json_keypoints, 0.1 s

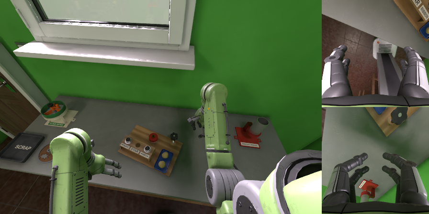R 451 -300 207, 0 -1 -100, 98 21 0, 34, tips 19 -25 147, 18 25 146, -18 25 146, -18 -24 146. L 343 182 202, 0 0 -100, 0 -100 0, 126, tips 18 74 147, 18 -74 147, -18 -74 147, -18 74 147. Base. Camera 110 -18 807, 67 -15 -73, -22 -98 0
{"right": {"points": [451.2, -298.8, 327.0, 425.3, -305.4, 207.0, 477.7, -294.4, 207.0], "thumb": [18.6, -24.7, 146.5], "index": [18.4, 24.9, 146.5], "middle": [-18.4, 24.6, 146.2], "ring": [-18.4, -24.4, 146.1]}, "left": {"points": [343.6, 181.8, 322.2, 343.4, 108.9, 202.2, 343.3, 255.0, 202.3], "thumb": [18.4, 74.0, 146.6], "index": [18.4, -74.1, 146.5], "middle": [-18.4, -74.1, 146.5], "ring": [-18.4, 74.1, 146.5]}, "base": [0.0, 0.0, 0.000]}

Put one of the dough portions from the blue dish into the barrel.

{"right": {"points": [448.9, -242.0, 313.3, 424.3, -252.7, 193.3, 474.0, -233.3, 193.3], "thumb": [18.6, -24.5, 146.0], "index": [18.4, 25.2, 146.5], "middle": [-18.4, 24.1, 145.9], "ring": [-18.4, -24.7, 146.2]}, "left": {"points": [343.5, 181.7, 322.4, 343.2, 108.8, 202.3, 343.2, 254.9, 202.4]}, "base": [0.1, -0.1, 0.000]}
